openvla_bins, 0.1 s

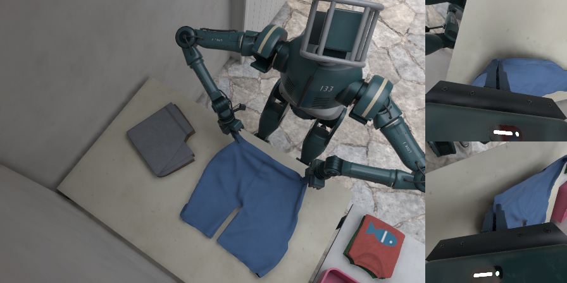R 115 -7 1520, 40 69 60, 64 26 -72, 3. L 395 165 1442, -25 35 90, -20 89 -41, 3. Base. Camera 1498, -4 -38 -92

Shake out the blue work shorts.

133 126 139 130 124 124 0 133 125 139 128 133 132 6 128 128 128
